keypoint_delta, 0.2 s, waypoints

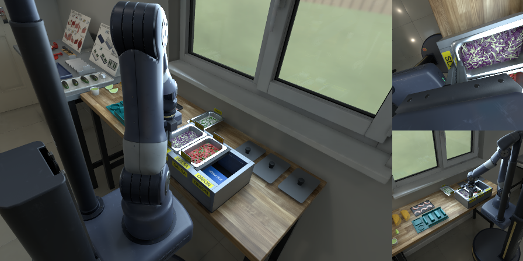R -80 580 717, 1 100 -1, 73 0 68, 2. Base. Camera 1565, 3 59 81, 100 -6 0

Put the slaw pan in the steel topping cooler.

R500502500489499491510499510 B500499500
